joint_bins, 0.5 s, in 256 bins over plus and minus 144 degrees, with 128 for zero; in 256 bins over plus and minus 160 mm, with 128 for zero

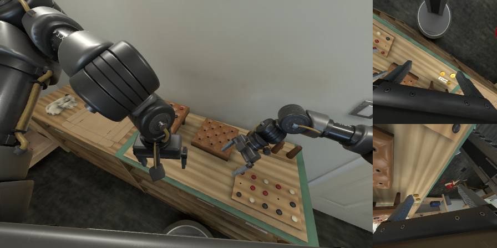R joints 73 49 -84 116 -62 11 52, 414 -172 210, -18 56 -81, -97 -24 5, 110. L joints 114 10 -84 143 -76 22 -134, 305 84 374, 0 0 -100, 0 100 0, 110. Torso joints 902. Base. Head 3 47. Camera 130 5 747, 68 4 -74, 6 -100 0

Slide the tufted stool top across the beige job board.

144 112 111 127 128 126 112 255 128 128 128 128 128 128 128 255 128 128 128 128 128 128
